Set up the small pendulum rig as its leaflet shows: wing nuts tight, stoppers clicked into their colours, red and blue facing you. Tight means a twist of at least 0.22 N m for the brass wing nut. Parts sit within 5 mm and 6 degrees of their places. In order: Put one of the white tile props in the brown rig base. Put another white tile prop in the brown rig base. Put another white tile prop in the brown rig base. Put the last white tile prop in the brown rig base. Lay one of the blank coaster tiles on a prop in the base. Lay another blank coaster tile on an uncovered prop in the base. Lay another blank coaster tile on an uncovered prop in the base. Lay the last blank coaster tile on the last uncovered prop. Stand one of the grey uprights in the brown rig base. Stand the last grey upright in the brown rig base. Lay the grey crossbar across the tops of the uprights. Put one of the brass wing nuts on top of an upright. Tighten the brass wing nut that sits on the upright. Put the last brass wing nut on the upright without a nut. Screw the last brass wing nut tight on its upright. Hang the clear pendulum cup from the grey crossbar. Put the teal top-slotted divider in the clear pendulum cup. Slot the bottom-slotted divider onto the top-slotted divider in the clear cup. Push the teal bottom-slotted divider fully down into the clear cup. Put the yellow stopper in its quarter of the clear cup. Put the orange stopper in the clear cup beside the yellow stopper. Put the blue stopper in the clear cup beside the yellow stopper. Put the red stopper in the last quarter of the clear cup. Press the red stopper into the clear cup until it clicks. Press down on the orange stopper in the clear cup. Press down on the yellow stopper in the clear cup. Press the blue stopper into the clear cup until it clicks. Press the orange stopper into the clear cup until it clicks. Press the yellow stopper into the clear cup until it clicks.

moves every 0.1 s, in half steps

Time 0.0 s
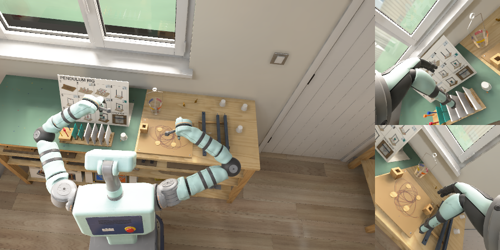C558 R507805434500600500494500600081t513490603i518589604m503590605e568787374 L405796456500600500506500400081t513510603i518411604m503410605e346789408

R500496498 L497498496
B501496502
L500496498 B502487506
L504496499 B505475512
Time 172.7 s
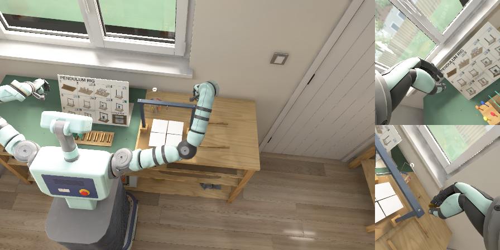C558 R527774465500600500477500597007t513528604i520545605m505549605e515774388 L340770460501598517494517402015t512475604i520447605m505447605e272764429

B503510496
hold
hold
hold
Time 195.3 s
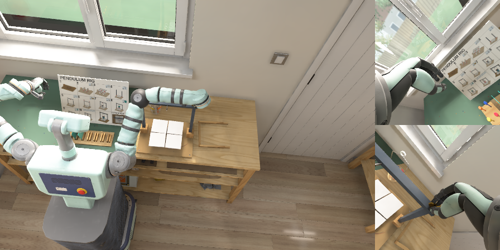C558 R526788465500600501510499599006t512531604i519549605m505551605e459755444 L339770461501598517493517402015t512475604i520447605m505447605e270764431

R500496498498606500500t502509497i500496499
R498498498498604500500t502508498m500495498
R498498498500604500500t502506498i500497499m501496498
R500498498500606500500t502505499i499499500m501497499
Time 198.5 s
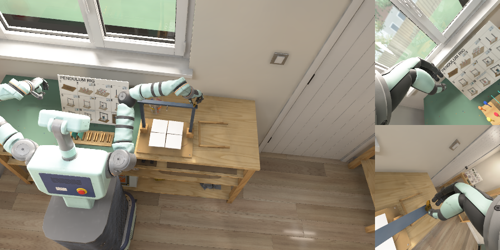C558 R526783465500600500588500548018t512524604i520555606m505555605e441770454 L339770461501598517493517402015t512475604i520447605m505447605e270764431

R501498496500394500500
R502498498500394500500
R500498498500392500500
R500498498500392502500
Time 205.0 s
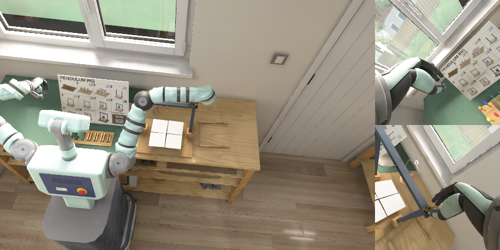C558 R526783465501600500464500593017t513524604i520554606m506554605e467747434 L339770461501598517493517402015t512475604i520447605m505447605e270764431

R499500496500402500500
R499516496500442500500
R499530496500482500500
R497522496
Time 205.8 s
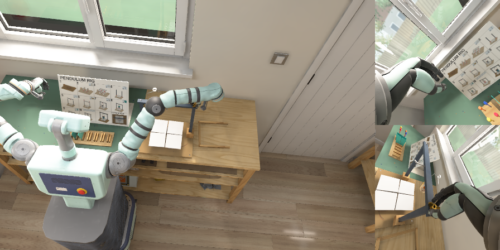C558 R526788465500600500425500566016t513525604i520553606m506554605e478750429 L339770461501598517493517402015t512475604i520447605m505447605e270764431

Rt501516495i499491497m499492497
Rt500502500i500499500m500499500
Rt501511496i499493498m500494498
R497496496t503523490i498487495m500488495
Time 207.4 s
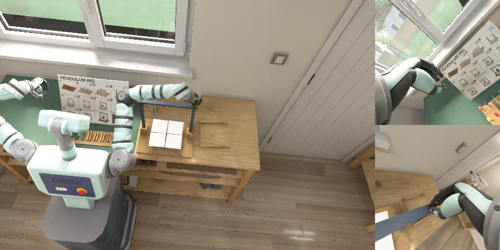C558 R526788465499600501592501538007t512530603i520548605m505551605e438769454 L339770461501598517493517402015t512475604i520447605m505447605e270764431

R502498500500608500500t503513496i499493498m500491497
R502498498498610500500
R500498498498610500500t503512496
R500500498498610500500t503510497i499495498m500494497
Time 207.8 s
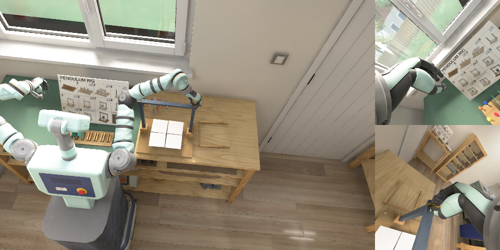C558 R526788465499600501591501458006t512530604i520547605m505550605e441776456 L339770461501598517493517402015t512475604i520447605m505447605e270764431

R502498498498602500500t503507498i499497499m500495497
R503496495500562498500t503504499i499498499m500496498
R503498495500522498500t503503500i499499500m499497499
Rt503502500
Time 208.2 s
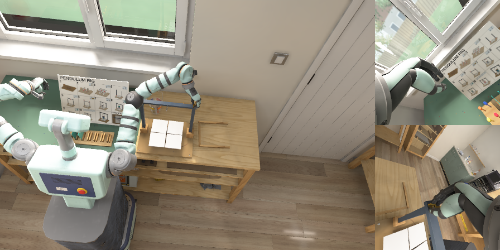C558 R527788465500600500560500420008t512529604i520548605m506551605e449773455 L339770461501598517493517402015t512475604i520447605m505447605e270764431

R497496496i500499500m499498499
Rt502502499i500500499m500498499
Rt501501499i500501500m500499499
hold
Rt500501500m500499500
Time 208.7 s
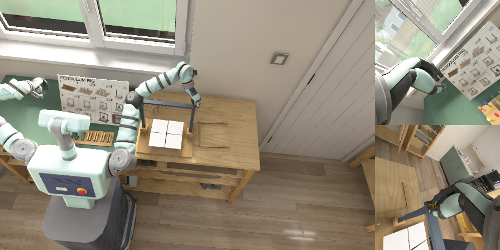C558 R526788465500600500560500420010t514527605i520549605m505551605e449773455 L339770461501598517493517402015t512475604i520447605m505447605e270764431

Rt500500501i500499500m500500501
Rt500499500i500500499m500501500
Rt500498500i500501500m500502500
Rt500498500i500503500m500503500
Rt500497500i500503500m500503500
Rt500498500i500504500m500501500
hold
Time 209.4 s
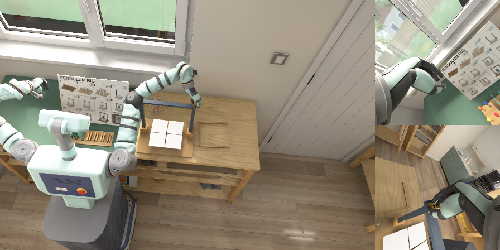C558 R526788465500600500560500420017t513524605i520553605m505554605e449773455 L339770461501598517493517402015t512475604i520447605m505447605e270764431

R500484498
R500466498i500501500
R499468496502466500500t499500500
R499486496502422500500
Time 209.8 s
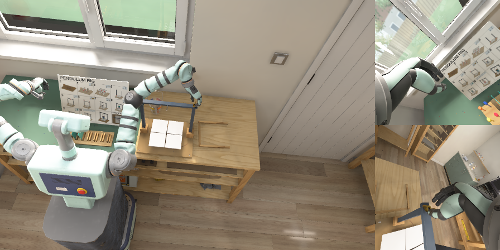C558 R526784465500600501574501433018t513524605i520554605m505554605e448771454 L339770461501598517493517402015t512475604i520447605m505447605e270764431

R498494498500398500500e443516508
R498496498498392498500
R499496496500390498500
R501496496500390498500
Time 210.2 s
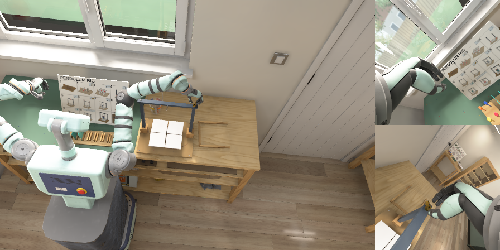C558 R526783465500600501600500508018t512524605i520554605m505554605e438771455 L339770461501598517493517402015t512475604i520447605m505447605e270764431

R501496496500392498500
R501498496498390500500
R501498496498390500500
R500498498500390500500
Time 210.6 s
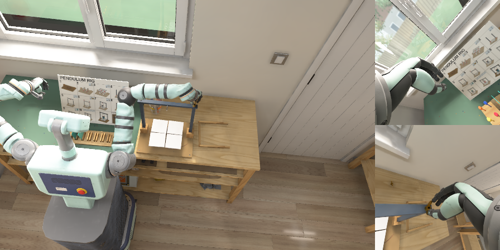C558 R526783465501600500561500579018t512524605i520554605m505554605e443758448 L339770461501598517493517402015t512475604i520447605m505447605e270764431

R500498498500388502500
R499498496500388502500
R501498496500390502500
R500498498500390500500
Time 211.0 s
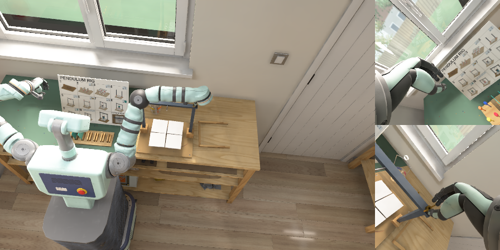C558 R526783465500600500483500598018t512524605i520554605m505554605e460747437 L339770461501598517493517402015t512475604i520447605m505447605e270764431

R500498498500388500500
R499498496500390502500
R499512494500424500500
R501530494502468500500
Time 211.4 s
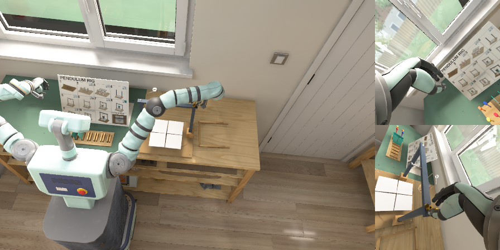C558 R527786465500600500426500567018t512524605i520554605m505554605e478748427 L340770461501598517493517402015t512475604i520447605m505447605e270764431

R497526496
hold
hold
Rt500502500m500499500
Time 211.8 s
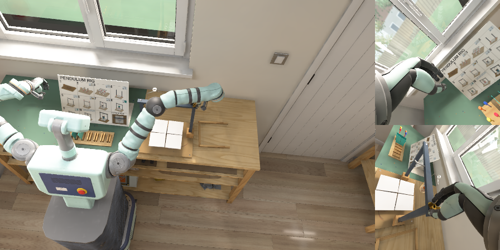C558 R526788465500600501425500566018t512524605i520554605m505554605e478749428 L339770461501598517493517402015t512475604i520447605m505447605e270764431

Rt500505500i500496500m500496500
R500498498
Rt501506499i500498500m500497499
Rt502516495i499494498m500492497
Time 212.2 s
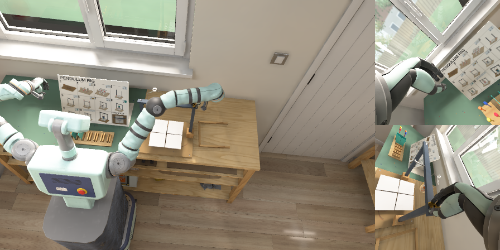C558 R527789465500600501425500566009t513529604i520551605m505551605e478749428 L339770461501598517493517402015t512475604i520447605m505447605e270764431

Rt502518493i499493497m500491496
R497496496500502500500t500511496i499495498m500493497
R498496498500534500500t500508497m500494498
R498498498500578500500t500507498i500497500e436488534
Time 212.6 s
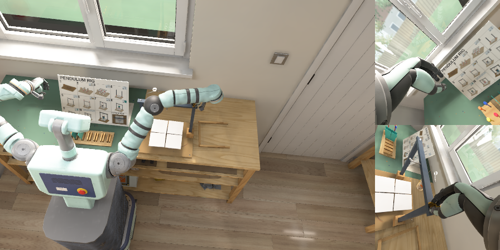C558 R527789465500600501439499580007t512530604i519549604m506551605e475748430 L340770461501598517493517402015t512475604i520447605m505447605e270764431

R496496499498602500500i500497499
R495496497498608500500t502509497
R498498498500608498500t502508498i499499500m499495498
R500496500500608498500t502506498i500501500m499496498
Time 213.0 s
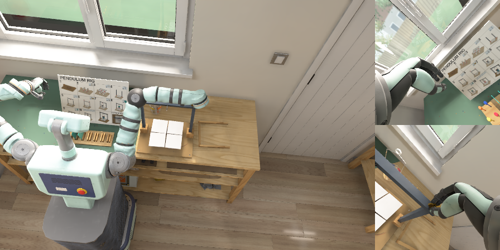C558 R526789465500600501517499599008t512530604i520549605m506551606e456750440 L339770461501598517493517402015t512475604i520447605m505447605e270764431

R500496498500608500500t502504499
R500498498500610500500t502503499m500497498
R500498498498608500500t502504499m500495498
R498498498498608500500t502507498i499498500m499494498
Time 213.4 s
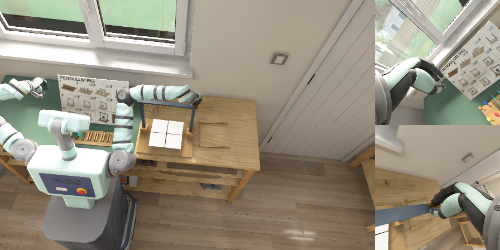C558 R526789465500600501584500554009t512529604i520550604m506551605e440763451 L339770461501598517493517402015t512475604i520447605m505447605e270764431

R498498500500610500500t503510497i499497499m499493497
R500498500500610500500
R502498500498610500500t503509497
R502498498498610500500i500498500
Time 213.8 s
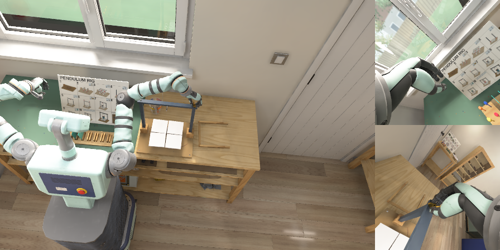C558 R526789465500600501596501473007t513530604i520550604m505550605e437775456 L339770461501598517493517402015t512475604i520447605m505447605e270764431

R500498498498610500500
R500498498500608500500
R501496496500576500500t501507498m500495498
R501496496500532500500t501506498
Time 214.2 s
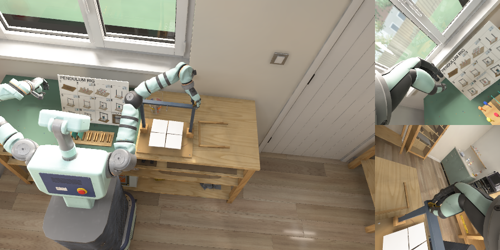C558 R526789465500600500560500420008t513530604i520550605m506551605e448772455 L339770461501598517493517402015t512475604i520447605m505447605e270764431

R499496496t501505499i500499500m500496499
Rt501503499i500501500m500497499
hold
Rt501503499
Rt501502500m500498499
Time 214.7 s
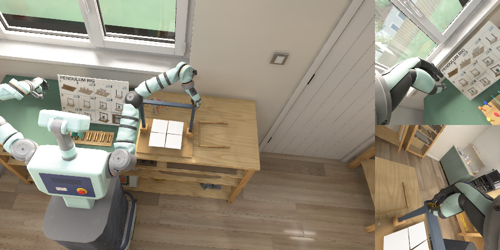C558 R526789465500600500560500420009t513529604i520551605m506551606e448772455 L339770461501598517493517402015t512475604i520447605m505447605e270764431

Rt500501500m500499500
Rt500499500m500501500
Rt500499500i500502500m500502500
Rt500498500i500503500m500503500
Rt500497500i500503500m500503500
hold
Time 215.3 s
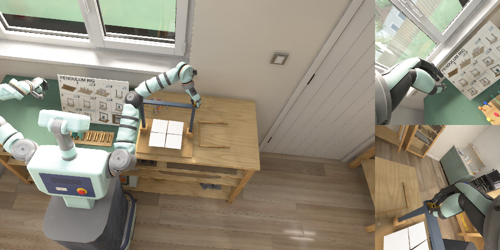C558 R526788465500600500560500420015t513526605i520553605m506554606e448772455 L339770461501598517493517402015t512475604i520447605m505447605e270764431

hold
R500488498t500499500
R500470498
R499466496500480500500e493482493
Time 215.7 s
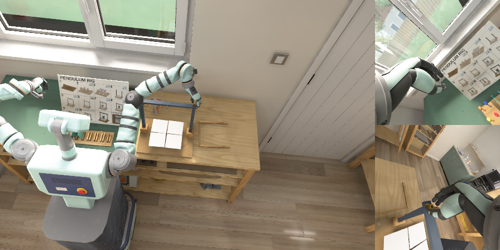C558 R526786465500600500560500420017t513525605i520554605m506555606e449770454 L339770461501598517493517402015t512475604i520447605m505447605e270764431

R499480496500436500500
R498492498500404500500
R498496498500394498500
R499496496500392498500
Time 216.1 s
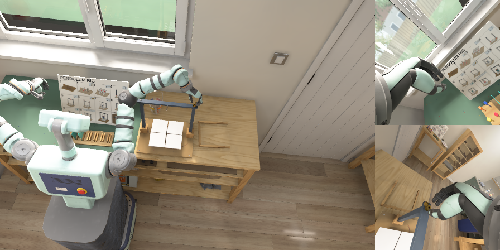C558 R526784465500600501595501470017t513524605i520554605m506555606e439771455 L339770461501598517493517402015t512475604i520447605m505447605e271764431

R501496494500392498500
R501498496500392500500
R501498496500392500500
R501498496500392500500e535428461
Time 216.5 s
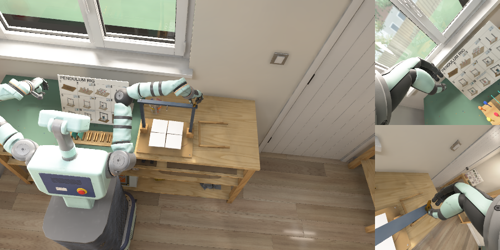C558 R526783465500600500587500549017t513524605i520554605m506555606e438761450 L339770461501598517493517402015t512475604i520447605m505447605e270764431

R502498498500390500500
R502498498500390500500
R500498498500390500500
R500498498500392500500
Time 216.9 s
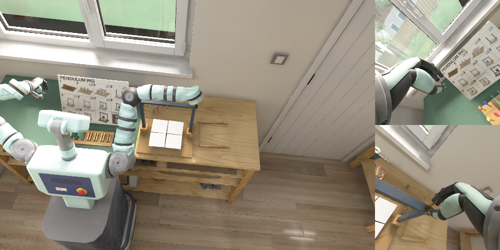C558 R526783465501600500522500597017t513524605i520554605m506555606e452747439 L339770461501598517493517402015t512475604i520447605m505447605e270764431

R500498498500392502500
R499498496500390502500
R499498496500390500500
R501506494500412500500
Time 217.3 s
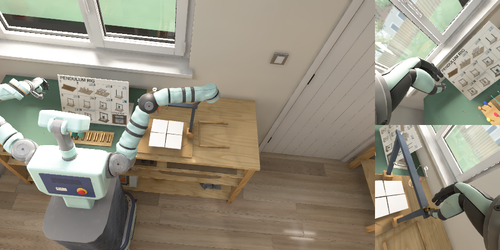C558 R526784465500600500443500582017t513524605i520554605m506555606e473745428 L339770461501598517493517402015t512475604i520447605m505447605e270764431

R501524494500456500500
R497528496
R495514497
hold
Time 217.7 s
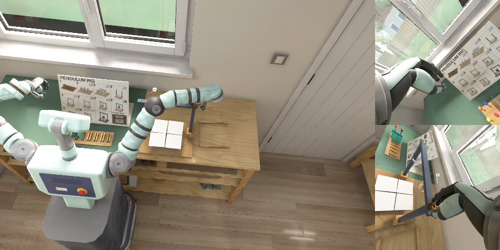C558 R526789465500600500428500570017t513524605i520554605m506555606e477748428 L339770462501598517493517402015t512475604i520447605m505447605e270764431

hold
Rt500504500i500496500m499495499
Rt501509498i499497499m499495498
Rt500502500i500499500m500498500
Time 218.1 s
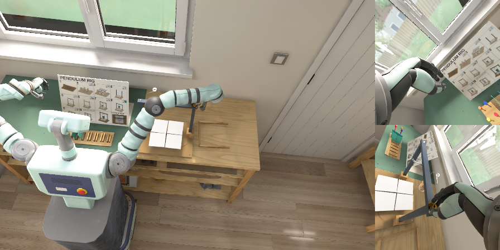C558 R526789465500600500429500570011t513528604i520551605m505552605e477748428 L339770461501598517493517402015t512475604i520447605m505447605e270764431

Rt500503499i500499500m500498499
Rt501513495i499494498m500493497
Rt503524489i498488496m499488494
R498496498500520500500t503525488i498488495m499487493
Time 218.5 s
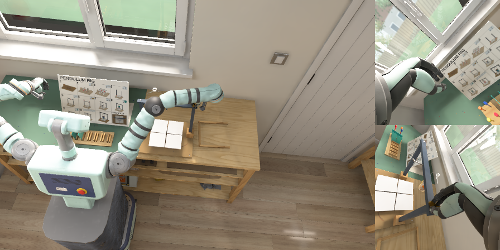C558 R526789465500600500430500572006t513531603i519549604m505551604e477748428 L339770461501598517493517402015t512475604i520447605m505447605e270764431

R498496500500564500500t501518493i499492497m499490495e449488524
R498496498500596500500t501514495i499494498m500491496
R497496496500608500500t502515494i499495498
R498496498500610500500t503515494
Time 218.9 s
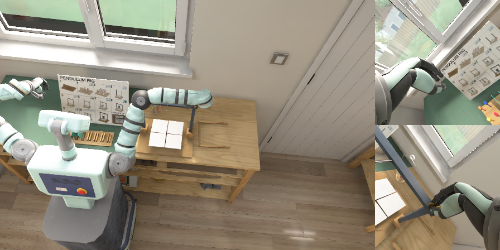C558 R526789465499600501495499600006t511531603i519548604m506551605e462746435 L339770461501598517493517402015t512475604i520447605m505447605e270764431

R498496498500608500500
R500496498500608498500t503514495i499496499
R500496498498610500500t503513495m499491496
R498496498498608500500t503512496i499496499m499492497
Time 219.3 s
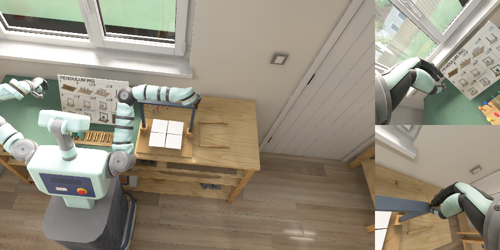C558 R526789465499600501570500571006t512531603i519549604m505551605e443756447 L339770461501598517493517402015t512475604i520447605m505447605e270764431

R498498500500608500500t503511497i500497499
R500498500500610500500t503510497
R500498500498610500500t503509497m500493497
R500498498498610500500t503507497i499498499m500495497
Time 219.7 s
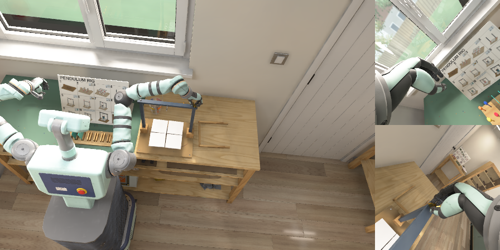C558 R526789465499600501600501496007t512531604i520549604m505551605e436770454 L339770461501598517493517402015t512475604i520447605m505447605e270764431

R502498498498610500500t502505498i499499499m500496498
R502498498498610500500m499495497
R502498498500610500500t503510497i500497499m499493497
R501496496500588498500t504517494i499494498m499490496
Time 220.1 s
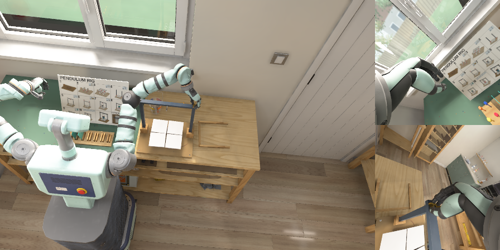C558 R526789465500600501565500424007t513530604i520549604m505551604e445773455 L339770461501598517493517402015t512475604i520447605m505447605e270764431

R501496496500544498500t504521491i499492497m500488495
R499496496500512500500t503519492
Rt502513495i499494498m500490496
Rt501509497i499496499m499493497
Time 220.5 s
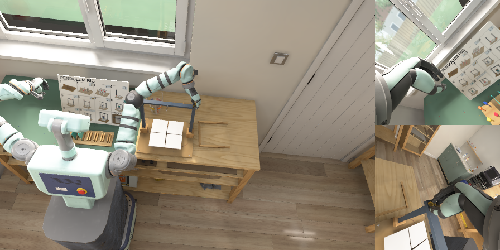C558 R526789465501600500556500417006t513531604i520549604m506551605e449771454 L339770461501598517493517402015t512475604i520447605m505447605e270764431

Rt501508497i499497499
Rt501506498m499494497
Rt501504499i499498500m500496499
Rt500502500i500499500m500499500
Rt500501500i500501500m500501500
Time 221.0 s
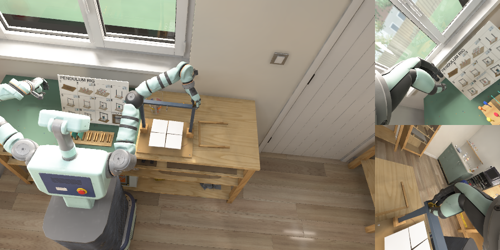C558 R526789465501600500556500417008t513529604i520549605m505551606e449771454 L339770461501598517493517402015t512475604i520447605m505447605e270764431

Rt500500499i500502500m500502500
Rt500499500i500503500m500502500
Rt500498500m500502500
Ri500502500
Rt500497500i500501500
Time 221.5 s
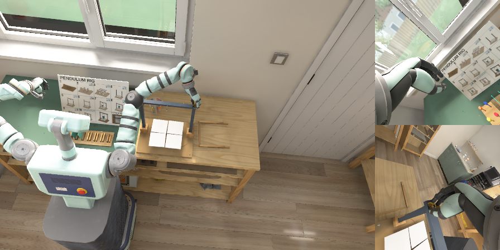C558 R526788465501600500556500417013t513528604i520553605m505554606e449771454 L339770461501598517493517402015t512475604i520447605m505447605e270764431

R499492496t500497500
R499474496i500501500
R500464498500486502500e500474488
R500476498502446502500e464498501
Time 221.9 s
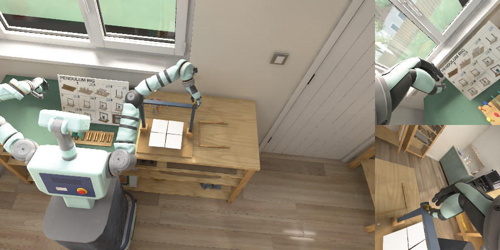C558 R526784465499600500564501423016t513525604i520554605m505555606e449768453 L339770461501598517493517402015t512475604i520447605m505447605e270764431

R499492496502410500500t500499501e441516513
R497494496500396498500
R497496496500394498500t500499500
R501498496500394498500
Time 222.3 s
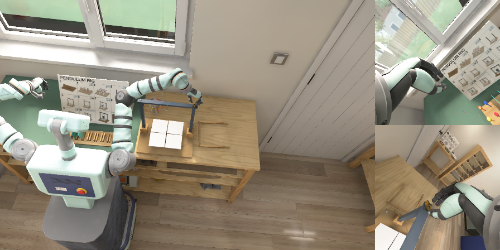C558 R526784465499600501600501491018t512524605i520554605m505555606e438769454 L339770461501598517493517402015t512475604i520447605m505447605e270764431

R501496496500392498500
R501496496500392498500
R501498496500394500500e524430460
R502498498500394500500
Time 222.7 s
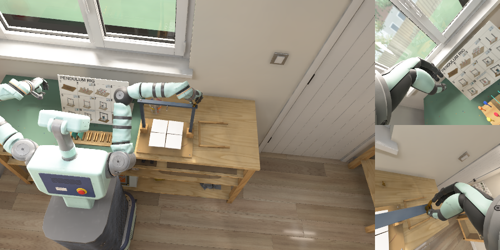C558 R526784465500600500575500566018t512524604i520554605m505555606e439757447 L339770461501598517493517402015t512475604i520447605m505447605e270764431

R502498498500392500500
R502498498500392500500
R500498498500392502500
R500498498500392502500
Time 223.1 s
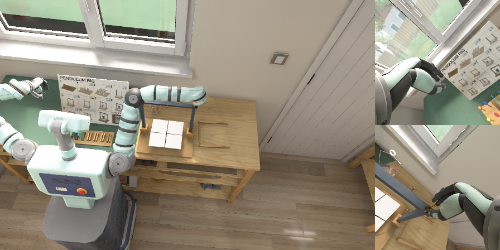C558 R526784465500600500504500600018t512524604i520554605m505555606e454744436 L339770461501598517493517402015t512475604i520447605m505447605e270764431

R499498496500392502500
R499496496500390502500
R499502496500404500500
R501522496502446500500
